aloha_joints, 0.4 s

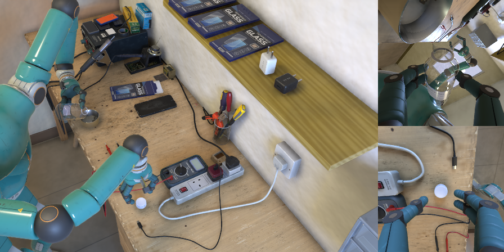R joints 122 28 -74 75 93 -92 -149, 532 70 65, 0 1 -100, -73 -68 -1, 50, tips 0 -34 146, 12 33 147, -12 33 147. L joints 28 130 -102 133 -143 -87 32, 189 335 101, 59 -80 -14, 63 34 70, 49, tips 0 34 145, 12 -31 146, -12 -34 146. Torso joints 328. Camera 846 -645 1178, -15 68 -72, 97 25 3
[0.481, 2.275, -1.778, 2.316, -2.487, -1.524, 0.553, 0.39, 0.000, 0.034, 0.145, 0.012, -0.031, 0.146, -0.012, -0.034, 0.146, 2.137, 0.485, -1.293, 1.307, 1.615, -1.598, -2.601, 0.40, 0.000, -0.034, 0.146, 0.012, 0.033, 0.147, -0.012, 0.033, 0.147, 0.328]

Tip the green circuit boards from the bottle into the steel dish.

[0.485, 2.264, -1.734, 2.269, -2.471, -1.576, 0.901, 0.27, 0.000, 0.018, 0.142, 0.012, -0.020, 0.144, -0.012, -0.020, 0.144, 2.114, 0.479, -1.303, 1.308, 1.597, -1.579, -2.601, 0.40, 0.000, -0.034, 0.146, 0.012, 0.033, 0.147, -0.012, 0.033, 0.147, 0.328]
